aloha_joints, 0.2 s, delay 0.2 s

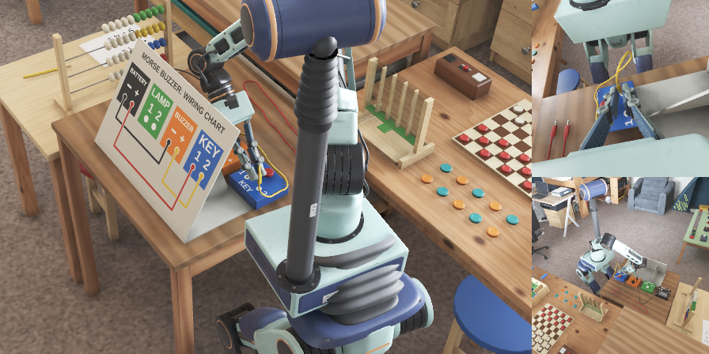R joints 27 48 47 111 157 -83 27, 285 43 798, -71 -12 -69, -17 99 0, 11. Torso joints 232. Base. Camera -929 705 2110, 63 -36 -69, -46 -89 4
[0.465, 0.845, 0.813, 1.934, 2.738, -1.455, 0.472, 0.08, 0.232, 0.000, 0.000, 0.000]

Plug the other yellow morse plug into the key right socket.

[0.452, 0.874, 0.795, 1.933, 2.718, -1.425, 0.478, 0.00, 0.232, 0.000, 0.000, 0.000]
